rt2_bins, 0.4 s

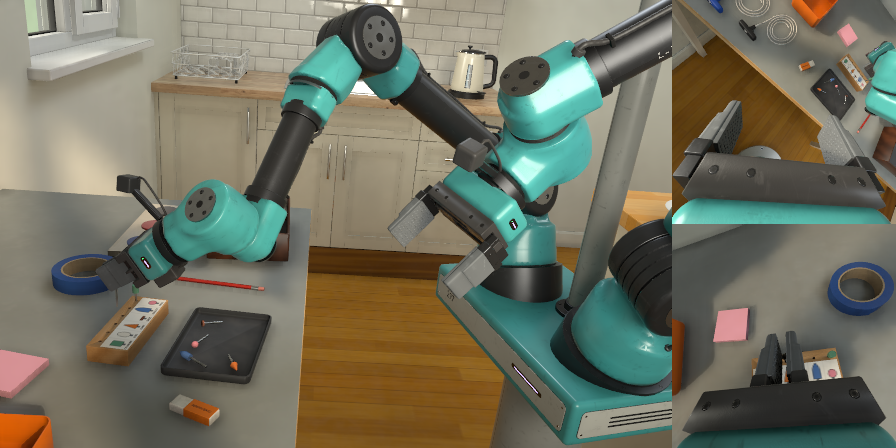R 790 -5 103, 76 -31 -57, -37 -93 0, 9. L 429 259 236, 71 6 -70, 26 -95 19, 94. Camera 714 824 509, -27 -89 -37, -96 26 7

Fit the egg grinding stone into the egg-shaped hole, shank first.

0 135 148 119 128 128 128 233 128 128 128 128 128 128 0
